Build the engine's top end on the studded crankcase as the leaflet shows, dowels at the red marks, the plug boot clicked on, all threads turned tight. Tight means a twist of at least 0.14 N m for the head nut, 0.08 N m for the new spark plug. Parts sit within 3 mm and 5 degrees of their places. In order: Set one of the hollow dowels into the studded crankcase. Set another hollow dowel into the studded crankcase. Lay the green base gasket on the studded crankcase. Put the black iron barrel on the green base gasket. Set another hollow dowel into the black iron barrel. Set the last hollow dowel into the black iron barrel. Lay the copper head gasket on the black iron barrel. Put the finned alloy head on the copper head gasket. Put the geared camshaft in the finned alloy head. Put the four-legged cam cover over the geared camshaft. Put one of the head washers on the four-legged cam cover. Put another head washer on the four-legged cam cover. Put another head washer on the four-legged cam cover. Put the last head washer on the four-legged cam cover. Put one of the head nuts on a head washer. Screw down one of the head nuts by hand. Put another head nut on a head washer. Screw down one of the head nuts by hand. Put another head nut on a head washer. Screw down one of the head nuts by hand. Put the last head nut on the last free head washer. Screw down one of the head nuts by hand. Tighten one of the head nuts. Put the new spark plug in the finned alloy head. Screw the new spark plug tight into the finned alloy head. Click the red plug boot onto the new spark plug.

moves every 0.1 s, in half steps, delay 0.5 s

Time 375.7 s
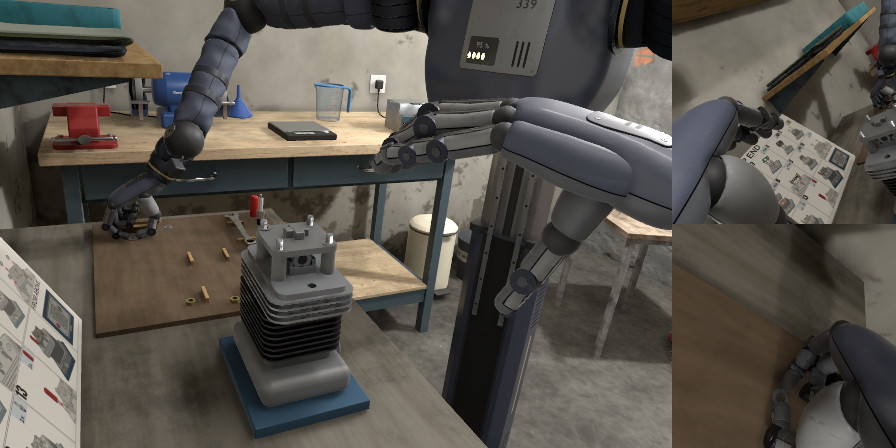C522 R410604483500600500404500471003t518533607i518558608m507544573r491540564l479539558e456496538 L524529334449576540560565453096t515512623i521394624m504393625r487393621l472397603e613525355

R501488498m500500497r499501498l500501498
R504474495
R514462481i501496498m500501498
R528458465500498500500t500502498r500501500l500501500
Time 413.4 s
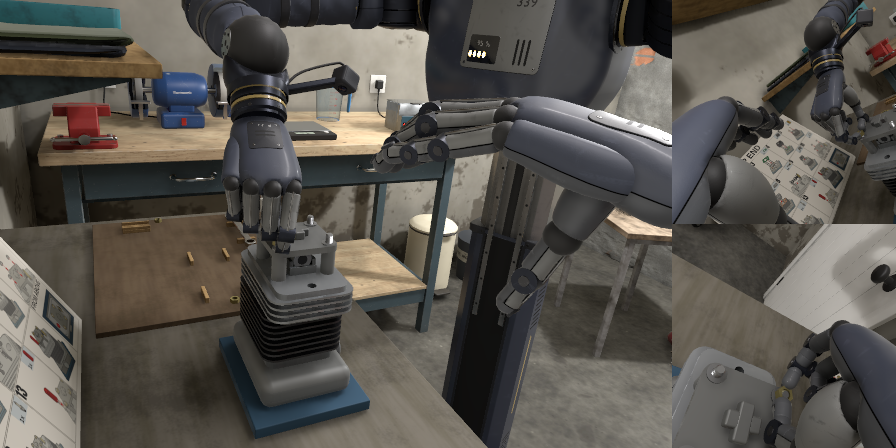C522 R489556379501600500519500402001t519536606i518560607m507544564r490541557l478541552e452494475 L524529334449576540560565453096t515512623i521394624m504393625r487393621l472397603e613525355

Rm500500506r499499506l501498503
Rm500500505l500499505
Rt500499500m500500504l500500503
Rr500500502l500500503
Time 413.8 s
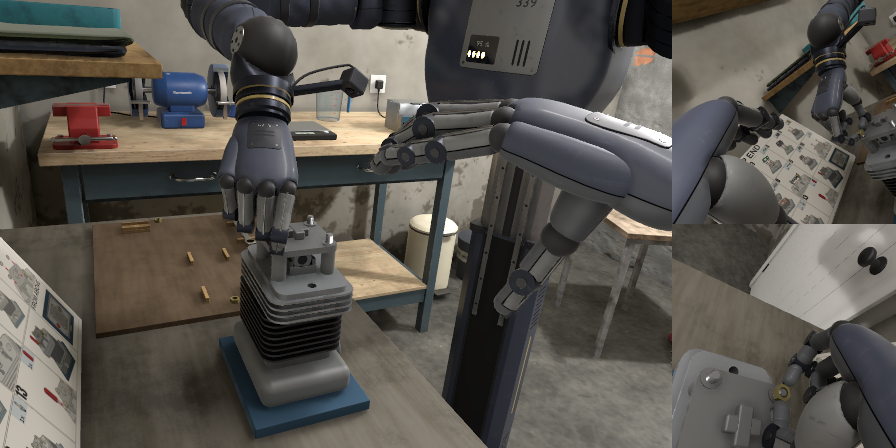C522 R489556379500600500512500401006t519533606i518563607m507544565r491541558l478541552e452494475 L523529333449576540560565453096t515512623i521394624m504393625r487393621l472397603e613525355

Rr500500502
R502500501501492498500i500499500
R502500501501478498500
R500500500500460500500
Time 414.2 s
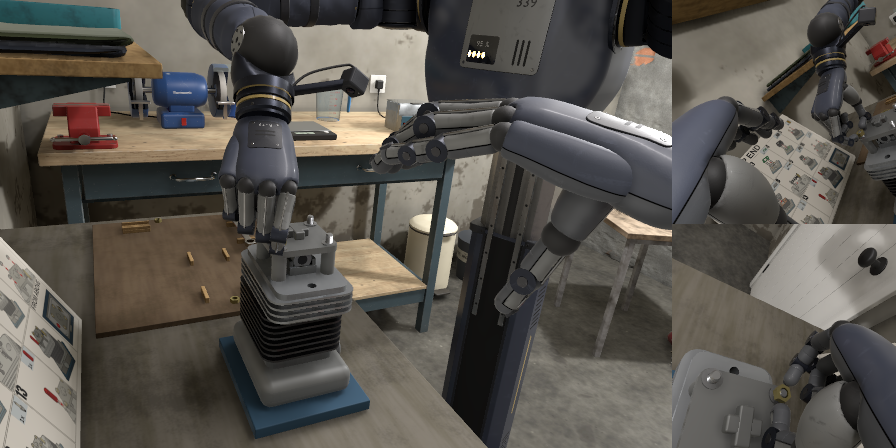C522 R489556379500600500513500401008t518531606i518564607m507543571r490540563l479539556e452494475 L524529333449576540560565453096t515512623i521394624m504393625r487393621l472397603e613525355

R498500499500442500500
R500500500500430500500
R500500500500422500500e514540475
R503500499498418499500
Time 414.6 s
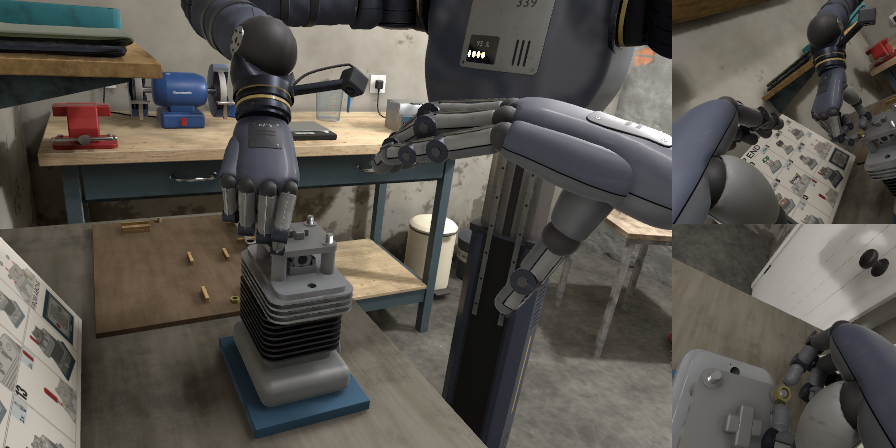C522 R489556379500600500515500401008t518530606i518564607m507543574r490540566l479539559e452494475 L524529333449576540560565453096t515512623i521394624m504393625r487393621l472397603e613525355

R503500499500412500500
R503500499500404500500
R503500499500396500500
R504502499500394500500e565490405
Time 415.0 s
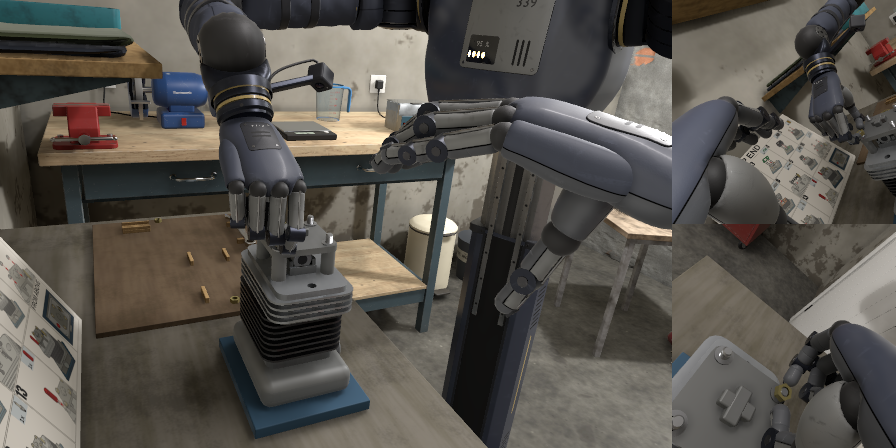C522 R489556379500600501546501411008t518530606i518563607m507543574r490540566l479539559e453496473 L524529334449576540560565453096t515512623i521394624m504393625r487393621l472397603e613525355

R504500499500396500500
R502500501499402502500
R501500503499416502500t500505500i501495500
R501500503501440503500
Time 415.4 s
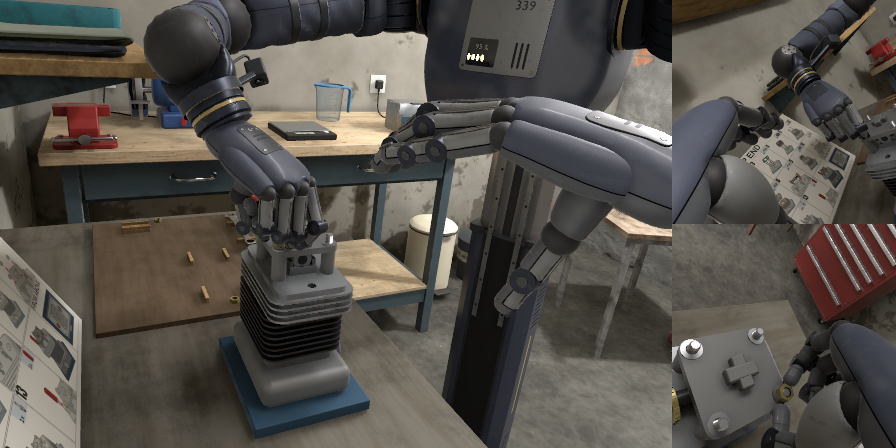C522 R489556379500600500594500465008t518530606i518563608m507543574r490540566l479539559e459503462 L523529334449576540560565453096t515512623i521394624m504393625r487393621l472397603e613526355

R499498502501470503500
R497500501501506503500t500499500i500500499
R496502499501540503500t500502498i500498498m500500499r500500499l500501499e471502526
R496500499499568502500t501505497i501494497m500500497r500500497l501500497
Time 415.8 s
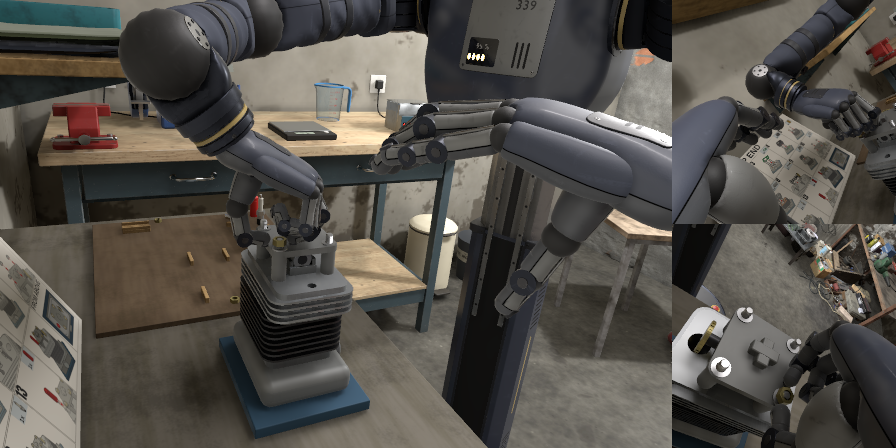C522 R490556378501600499592499540008t518530606i518563608m507543574r490540566l479539559e474501442 L524529333449576540560565453096t515512623i521394624m504393625r487393621l472397603e613526355

R496500501499588502500t501507497i501493497
R493500502499600502500i502492496m500500497r500500497l501500497e421514593
R493500502500606500500t500507497i501492496m500500497r500500497l501500497
R495498503500608500500m500500497e435502599
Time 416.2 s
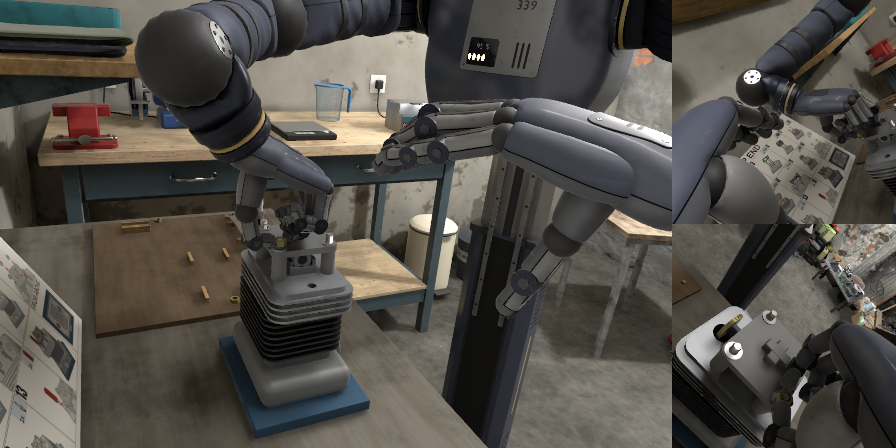C522 R491556379501600500580499560003t518533607i519559608m507543574r490540566l479539559e480500437 L524529333449576540560565453096t515512623i521394624m504393625r487393621l472397603e613526355

R495498503498604499500m500500497r500500497l500500498
R495498503498594499500t501506498m500500497l500501498e458472575
R495498503498586499500m500500497r500501497
R496500501498580499500e478454537
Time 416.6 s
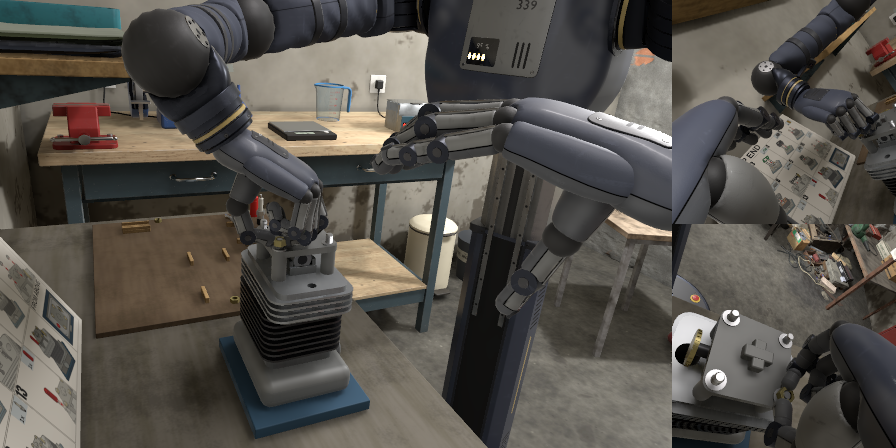C522 R490557378500600500599500514001t518535605i519558607m507543571r490540563l479539557e466503451 L524529333449576540560565453096t515512623i521394624m504393625r487393621l472397603e613526355

R497500501498574499500t501505498m500501497r500501498l500501499e485466527
R497498501498566499500t501503499i501495498m500500499e495500517
R497498501498554499500t500501500i500499500m500500501r500500501l500500501
R497498501497534501500t500499500i500501500l500499501
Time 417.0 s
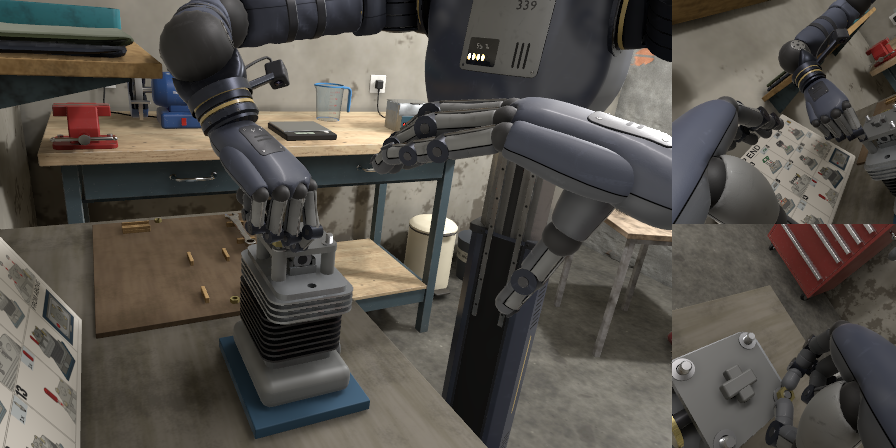C522 R490556379499600501575501434000t517536605i518559607m507543567r490540560l479539553e455500469 L524529334449576540560565453096t515512623i521394624m504393625r487393621l472397603e613526355

R497500501499500502500t500498500i500502499
R498500499500470500500t500497499i500503499
R498500499501446498500
R500500500501434498500
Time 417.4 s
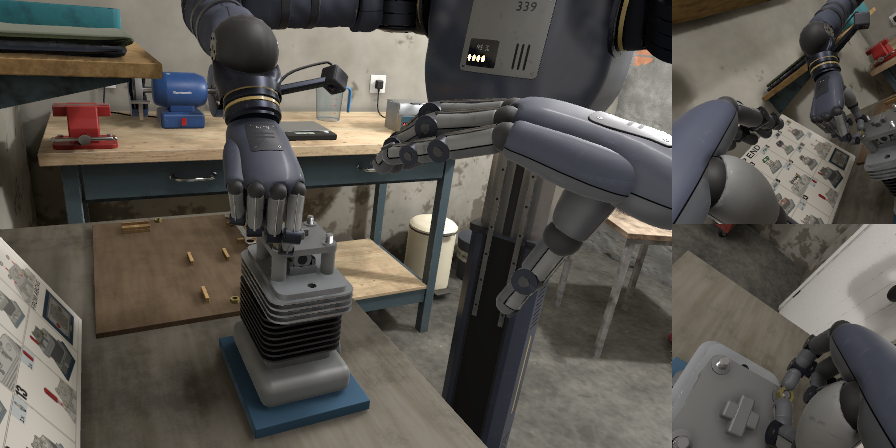C522 R490556379500600501535501406001t518536606i518559607m507544564r490541557l479540552e452495474 L524529333449576540560565453096t515512623i521394624m504393625r487393621l472397603e613525355

R503500499500426500500
R503500499500418500500
R503500499498414499500
R503500499498404499500
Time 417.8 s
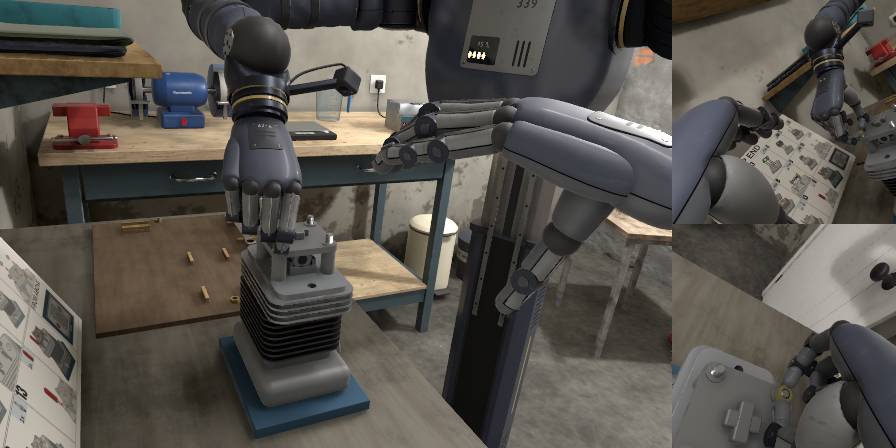C522 R489556379500600500526500403004t518533606i518561607m507544565r490541559l478540553e452496475 L524529333449576540560565453096t515512623i521394624m504393625r487393621l472397603e613525355

R502500501500394500500
R503500499500390500500
R503500499500392500500m500500502r500500501l501500501
R504500501501396503500
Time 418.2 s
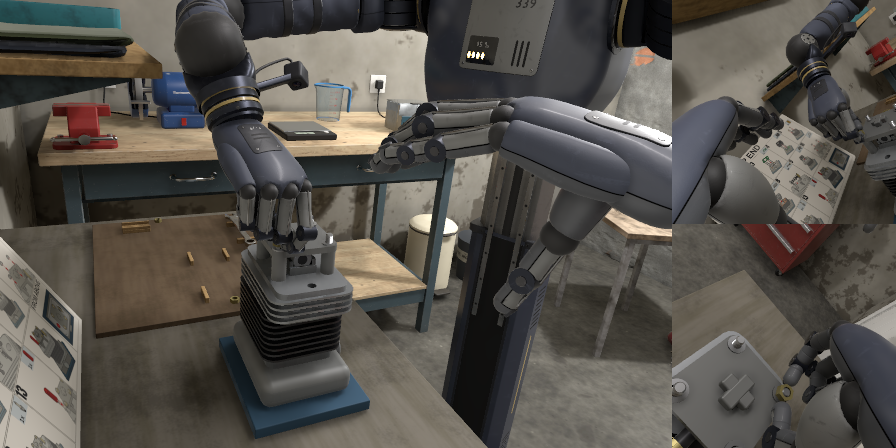C522 R489556379500600501572501431007t518532605i518563607m507544565r490541559l478540553e454500470 L523529334449576540560565453096t515512623i521394624m504393625r487393621l472397603e613525355

R504500501501406503500t500503501i500501500m499500508r500500507l500499507
R501498503499428502500t500501501i500499500l500499506
R499498502499456502500t500503500i500496499m500500503r500500503l500500503
R497500501501492503500t500506497i501493497m500500497r500500497l501501498e509492492
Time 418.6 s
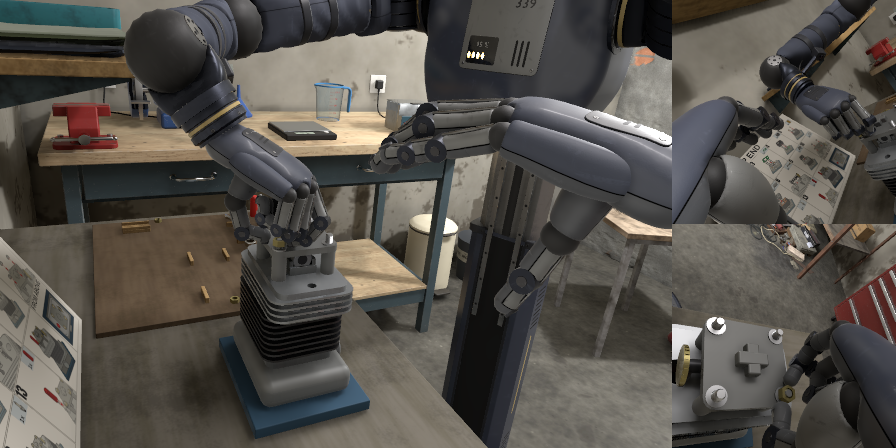C522 R490556379501600500600499500007t518532605i518563607m507544565r490541559l478540553e465503453 L523529334449576540560564453096t515512623i521394624m504393625r487393621l472397603e613525355

R497500501501526503500t500507497i501493497r500500497
R496500501501558503500t501508497i501494498m500500497r500500497l501500497
R496500501499584502500t501505498i501495499m500500497r500500497l500500498e428512563
R496500501499600502500t501506498i501494498m500500497l500500498
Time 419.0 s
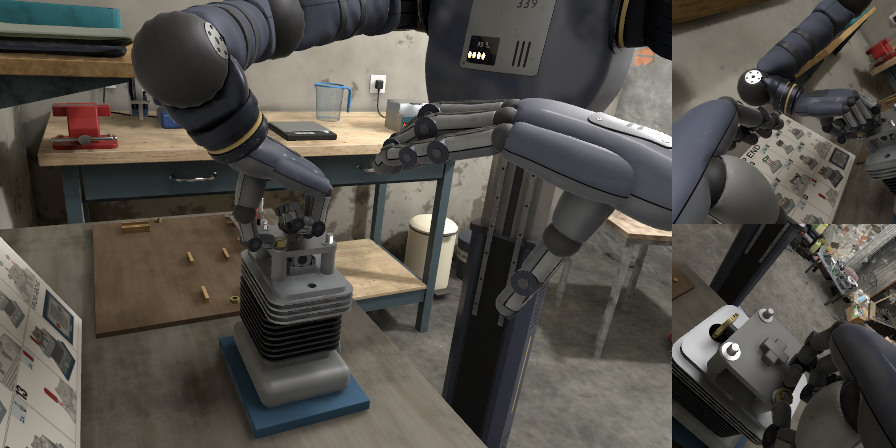C522 R491556379502600500578499563006t518533606i518563607m506543572r490540565l479539558e480500437 L524529333449576540560565453096t515512623i521394624m504393625r487393621l472397603e613525355

R495502503500608500500t500506497i501494497m500500497r499500497l500500498
R493502502500610500500t500507497i501492497m500500497l500501498e429510601
R495502503500608500500m500500497r500501497l500501498
R495502503498600499500e452482581
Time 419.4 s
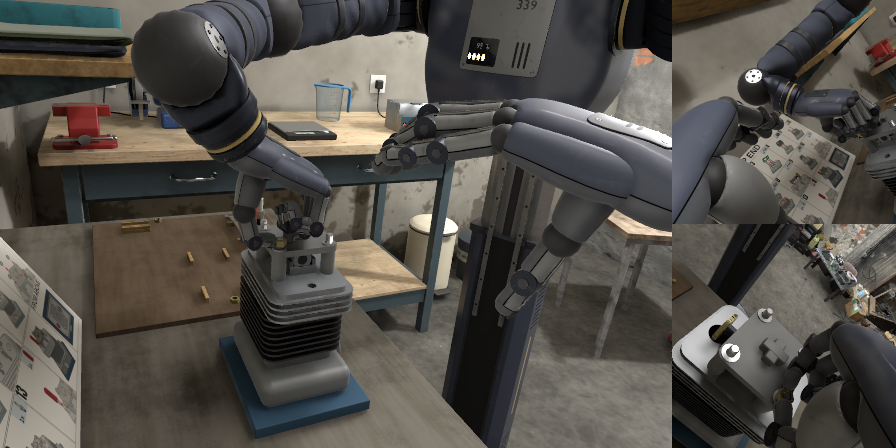C522 R491556379500600500582499557002t518535605i518560606m506543570r491540562l479539557e477500439 L524529333449576540560565453096t515512623i521394624m504393625r487393621l472397603e613525355

R495502503498590499500i501492496m500501498l500501498
R496502501498582499500e476466545
R496502501498576499500m500501499r499501499l500501499
R496502501500570500500e489480522
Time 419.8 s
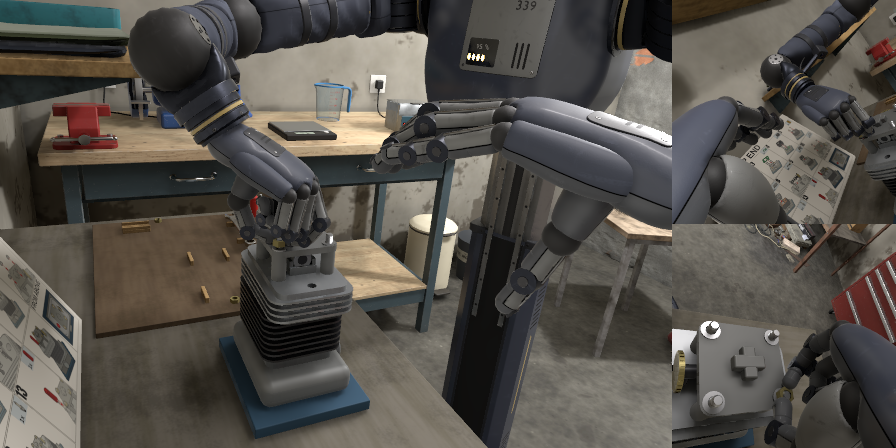C522 R490556379500600501597501476001t518536606i518560607m506543565r490540559l479540553e461503458 L524529334449576540560565453096t515512623i521394624m504393625r487393621l472397603e613526355

R496502501500560500500t500503498i501496498e496504511
R496502501499550502500t500499500i500501500r501499501
R496502499499532502500t500498500i500502500
Rt500497500i500503500
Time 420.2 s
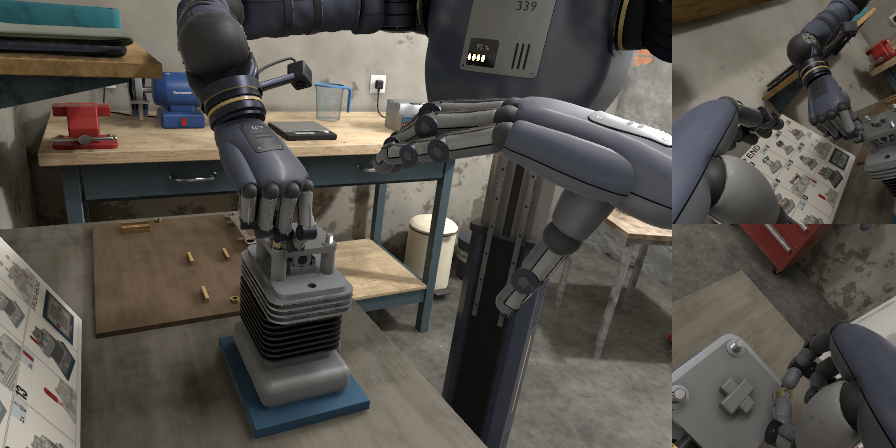C522 R490556379500600501559501420001t518536606i518560608m506544563r490541557l478541551e453498472 L524529334449576540560565453096t515512623i521394624m504393625r487393621l472397603e613526355

R500500500500502500500t500497501i500503500
Rt500498500
Rt499498500i499501500m500499505r499500503l501498502
Rm500499506r499499504l501497503
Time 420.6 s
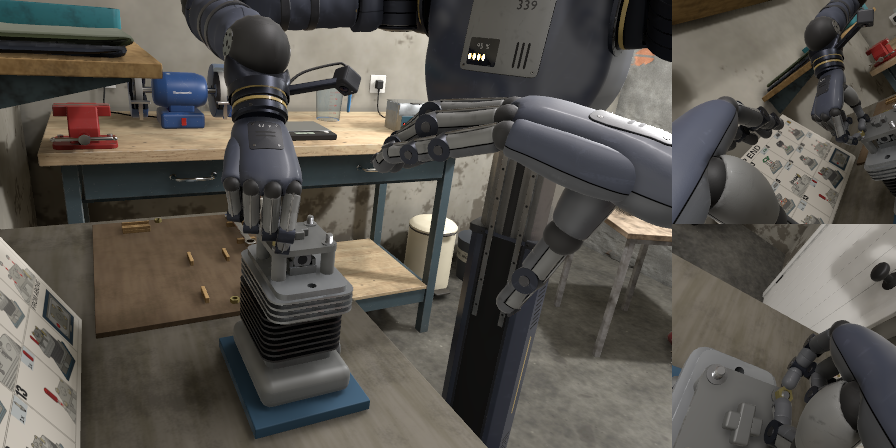C522 R489556379500600500518500402002t518535606i518560607m506545562r490542556l478542551e452496475 L524529333449576540560565453096t515512623i521394624m504393625r487393621l472397603e613525355

Rt500498500m500501507l500499504
Rm500500506r500500505l500499503
Rm500500505l500500502
Rm500500502r500501503l500500502
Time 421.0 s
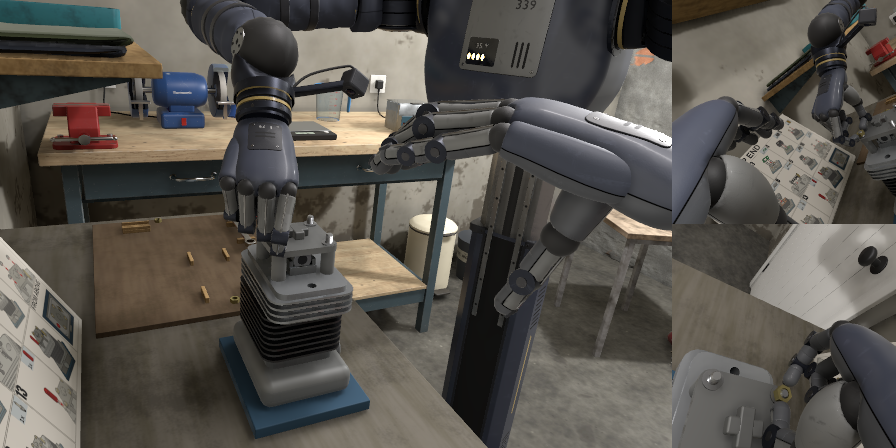C522 R489557379500600500512500401007t518532606i518563607m506545562r491541557l478542551e452496475 L523529333449576540560565453096t515512623i521394624m504393625r487393621l472397603e613525355

Rm500500502r500500503l500500504
R500500500500490500500t500501500r500500502l500500502
R500500500500474500500l501500502
R499500502500456500500m500500501
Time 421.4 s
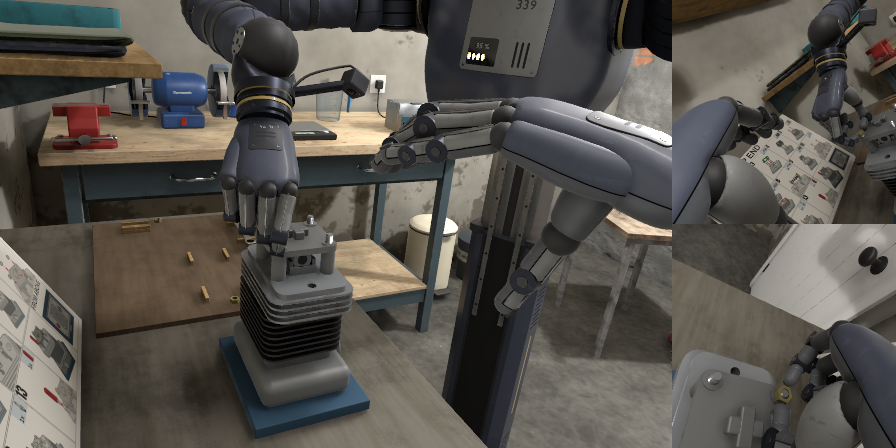C522 R489556379500600500512500401009t518530606i518564607m506544570r490540562l478539555e452496475 L524529334449576540560565453096t515512623i521394624m504393625r487393621l472397603e613525355

R499500502501442498500
R500500500501432498500
R501498498498424499500
R503498497498420499500
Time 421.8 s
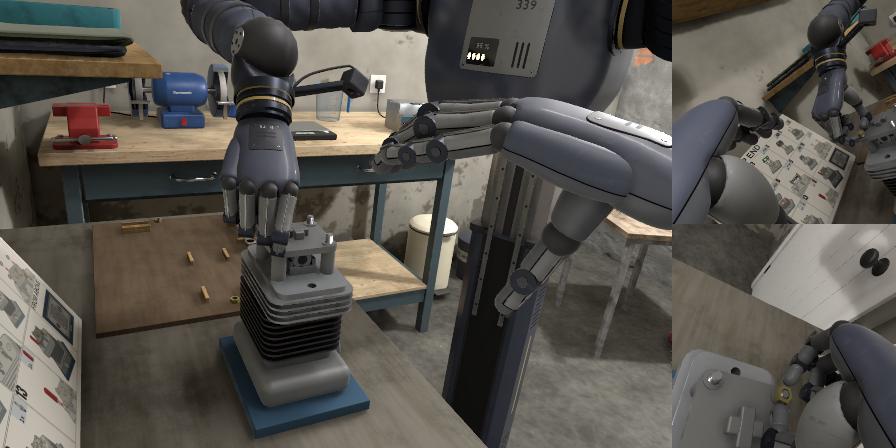C522 R489557379500600500515500401009t518530606i518564607m506544573r490540566l478539559e452496475 L524529333449576540560565453096t515512623i521394624m504393625r487393621l472397603e613525355

R503500499500414500500i500499500
R503502499500404500500
R503500499500394500500
R504500499500390500500
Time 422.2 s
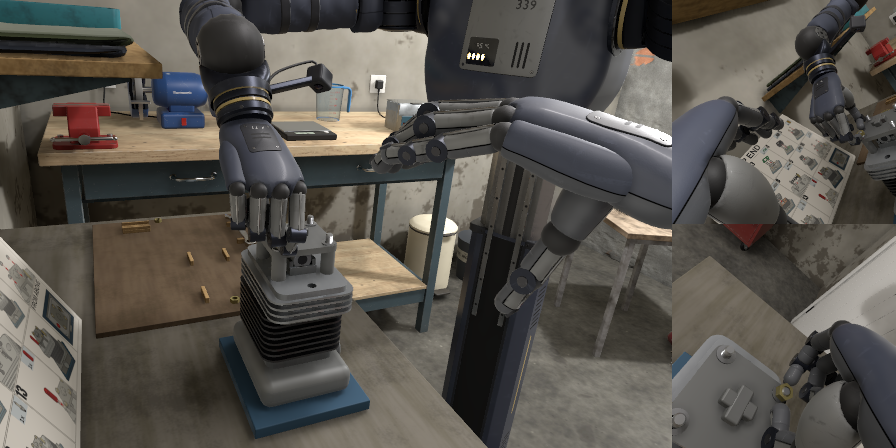C522 R489557379500600501547501412008t518531606i518564607m506543574r490540566l479539559e453498473 L524529334449576540560565453096t515512623i521394624m504393625r487393621l472397603e613525355

R504500499500394500500
R504500501499400502500
R503498503499414502500t500504500i501495500e568474429
R501498503501436503500
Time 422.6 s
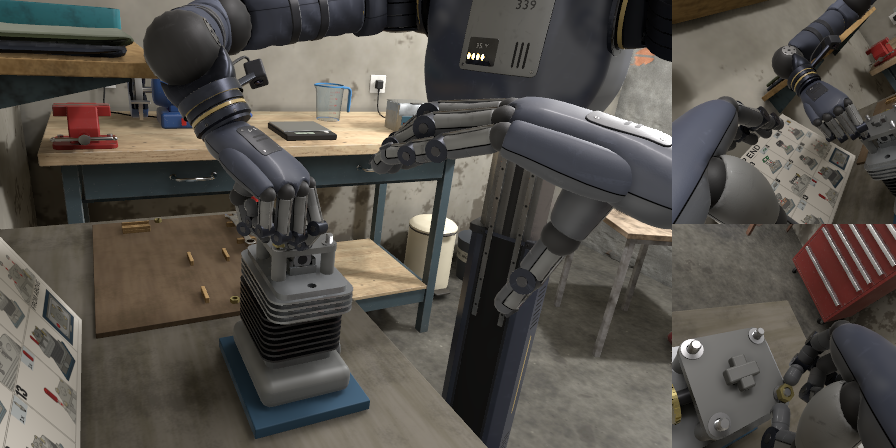C522 R489556379500600500594500465008t518531606i518564608m506543574r490540566l479539559e459503462 L524529334449576540560564453096t515512623i521394624m504393625r487393621l472397603e613525355

R497498501501466504500
R497500501501502503500t500500499i500500499
R497502501501536503500t500503498i500498498m500500498r500500498l500500498
R496502501499566502500t500506496i501495496m500500497r500500497
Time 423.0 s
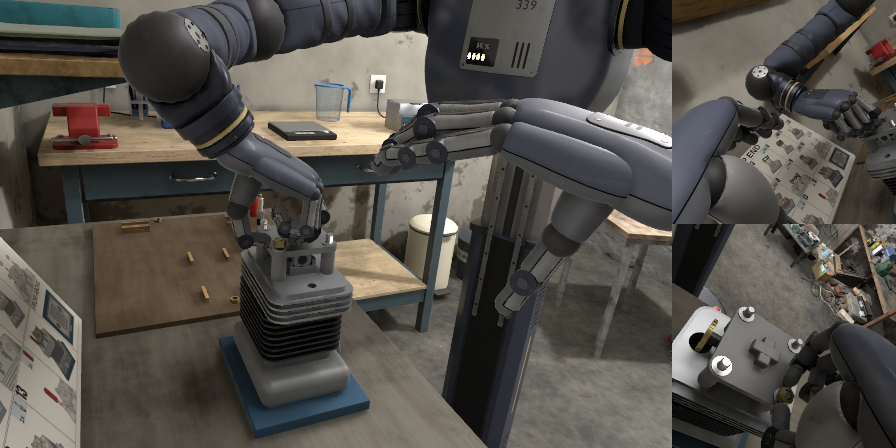C522 R490557378502600500594499533008t518531606i518564608m506543574r490540566l479539559e474502442 L524529333449576540560565453096t515512623i521394624m504393625r487393621l472397603e613525355

R494500500499588502500i501494497m500500497l501500497
R494500500500602500500t500507497i501492497m500500497r500500497e420512588
R493500502500608500500t501506498m500500497r500500497l501501498
R493500502500610500500m500500497r500500497l500500498
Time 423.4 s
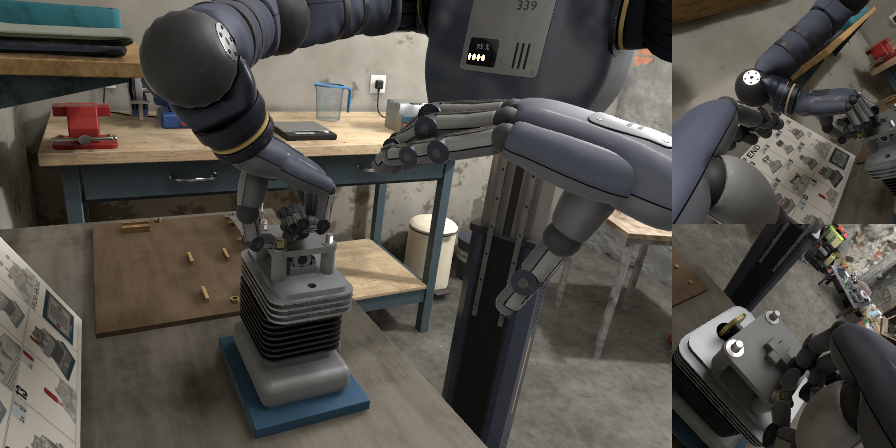C522 R491556379501600500575499566003t518533606i519559608m506544574r490540566l479539559e481499436 L524529333449576540560565453096t515512623i521394624m504393625r487393621l472397603e613526355

R495500503498606499500m500500497r500500497l500500498
R495500503498594499500m500500497r500500497l500500498e457480577
R495500503498586499500m500500497l500501498
R497502503499580502500i502492495m500500497r500501498l500501498e476462543
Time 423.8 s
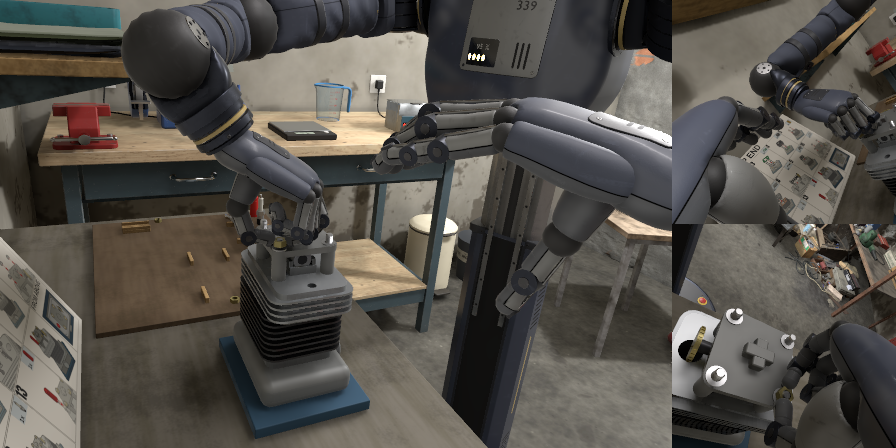C522 R490557378500600501600500509002t518535605i518560607m506544571r490540563l479539556e467502450 L524529333449576540560565453096t515512623i521394624m504393625r487393621l472397603e613526355

R497502503500576500500
R497502503498570499500t499504498i501494497e492494520
R497500501498558499500t500501499i500498499m500500501
R497500501498540499500t500499500i499501500r500499501l500500501
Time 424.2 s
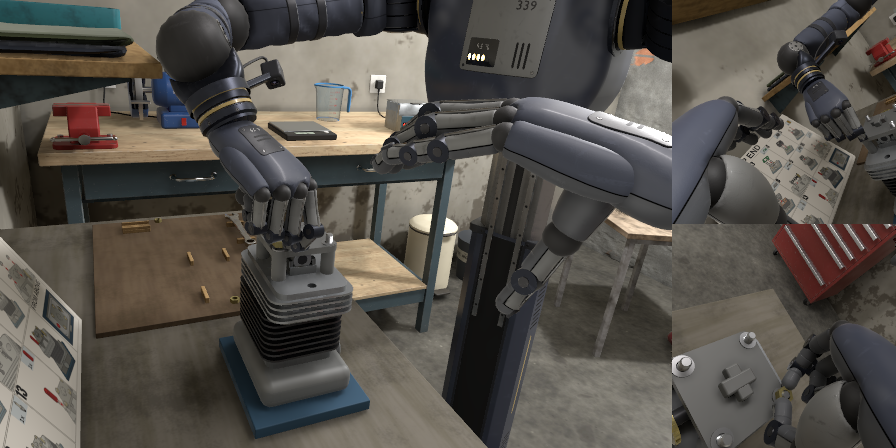C522 R490556378500600501582501443001t518535605i518560608m506544567r490540560l479539554e455502468 L524529333449576540560565453096t515512623i521394624m504393625r487393621l472397603e613525355

R497500501499508502500t501498500i500503500
R500500500499474502500t500497501
R500500500500450500500t500498500i500502500
R500500500501434498500m500500501
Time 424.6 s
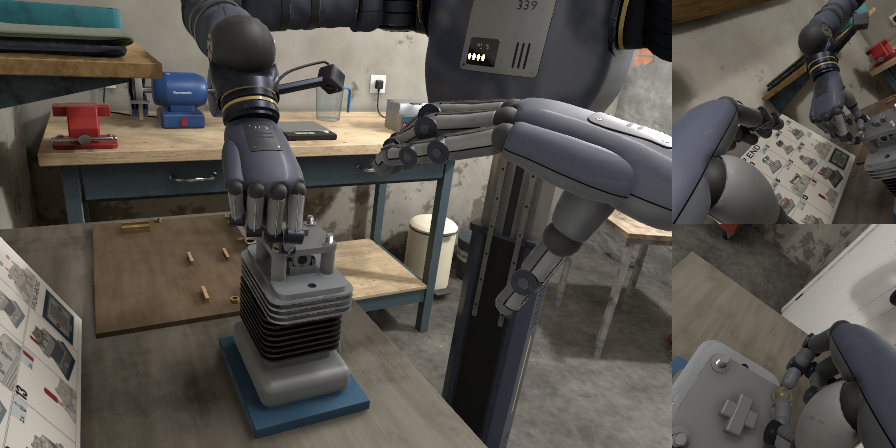C522 R490556379500600501532501405001t518535605i519559607m506544564r491541558l479540552e452496475 L524529333449576540560565453096t515512623i521394624m504393625r487393621l472397603e613526355

R500500500500426500500t499499500m500500505r500500502l500500502
R501498498500420500500
R503500499500416500500
R503500499498406499500m500500501r500500502l500500502
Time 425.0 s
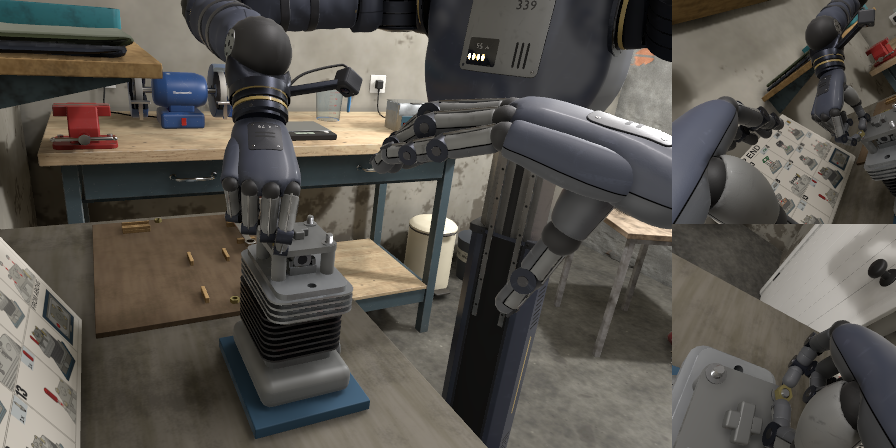C522 R489556379500600500520500402004t519534605i518562608m506544565r491540558l479540553e452497475 L524529334449576540560565453096t515512623i521394624m504393625r487393621l472397603e613526355

R503500499498396499500
R503500499500392500500
R504500499502390501500l501499500
R504500499500394500500m500500501r500500501l501499501
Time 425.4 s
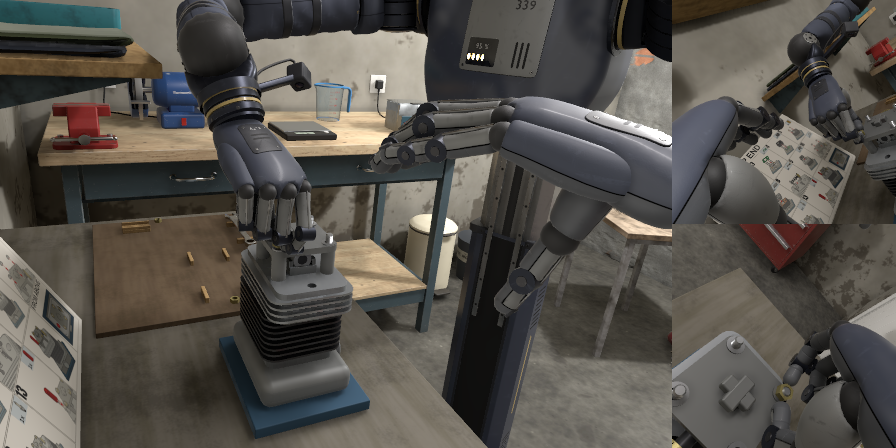C522 R489556379500600501570501429007t518532606i518564608m506544569r491540560l478540554e454500471 L523529334449576540560565453096t515512623i521394624m504393625r487393621l472397603e613526355

R504500501499404502500t500502501i500498500m500500504r499500504l500499504e577478421
R501498503501424504500t500504501i501495500m500500504
R499498502501448504500t500501500i500499500l500500502
R497500501501484503500t500502498i500498498m499500500r500501500l501500499
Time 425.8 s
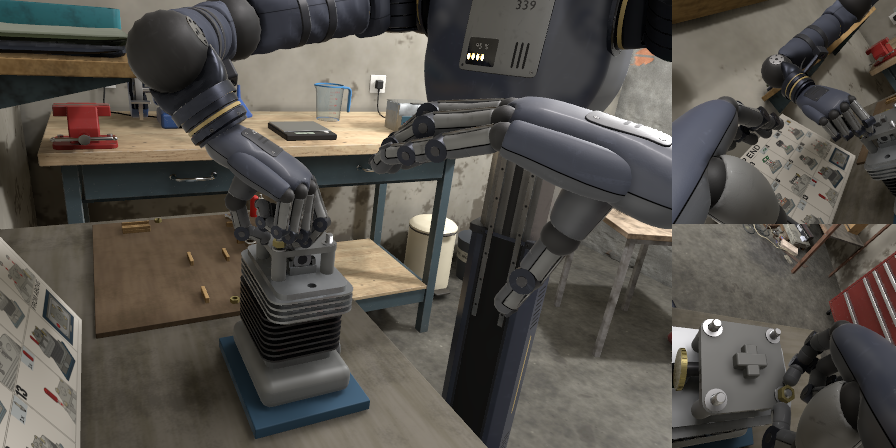C522 R490557379500600500600500496007t518532606i518563608m506544570r491540562l478540556e464504454 L523529334449576540560564453096t515512623i521394624m504393625r487393621l472397603e613526355

R496500501501520503500t500505496i500496497m500500497r500500497l501500497
R496500501499554502500t501508496i501494497e453508538
R496500501499580502500t501505498i501496498m500500497r500500497l501500497
R494500500500596500500t501506498i501494498m500500497r500500497e422516582
